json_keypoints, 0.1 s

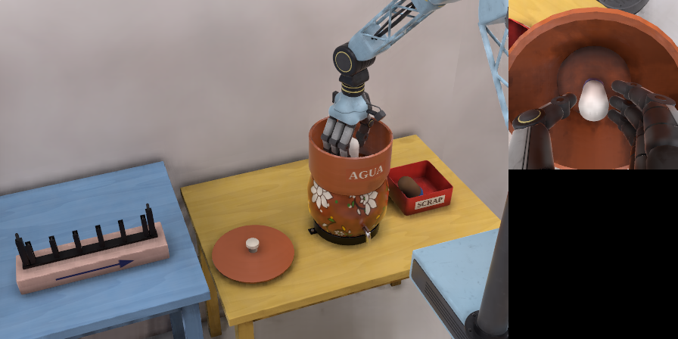R 676 144 281, 0 -1 -100, -43 90 -1, 59, tips 0 -42 176, 30 40 178, 0 40 178, -30 40 178. Camera -662 785 1286, 78 -21 -59, -29 -96 -5
{"arm": {"points": [675.7, 145.1, 400.8, 692.7, 108.8, 281.0, 658.7, 179.6, 280.5], "thumb": [0.0, -42.1, 175.8], "index": [30.3, 40.0, 178.4], "middle": [0.0, 39.7, 177.8], "ring": [-30.3, 39.5, 177.9]}}

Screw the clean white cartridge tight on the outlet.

{"arm": {"points": [675.8, 145.1, 400.8, 692.0, 110.0, 281.0, 659.6, 178.7, 280.5], "thumb": [0.0, -40.1, 175.8], "index": [30.3, 37.0, 178.4], "middle": [0.0, 37.7, 177.8], "ring": [-30.3, 37.5, 177.9]}}
